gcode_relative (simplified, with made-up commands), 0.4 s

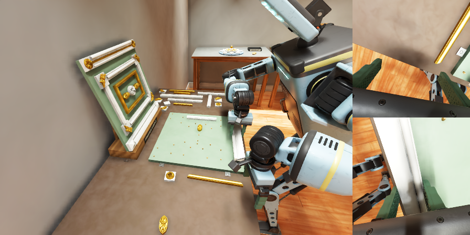R 324 99 52, 1 0 -100, 100 3 1, 45. L 299 452 97, 0 0 -100, 19 -98 0, 110. Base. Camera 441 850 623, 22 -81 -54, -97 -24 -5

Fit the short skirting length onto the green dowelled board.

T1 G91 G1 X0.3 Y-2.9 Z-3.6 A0.0 B0.0 C-0.5 S34.1
